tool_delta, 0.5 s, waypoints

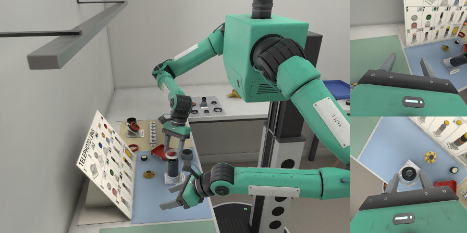R -19 634 946, -19 95 -25, -80 0 60, 56. L -30 627 671, -77 58 27, 33 0 94, 70. Base. Camera 776, -1 44 90, 100 1 0

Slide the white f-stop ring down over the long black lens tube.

R497500511500500500490 L500500500 B500500500
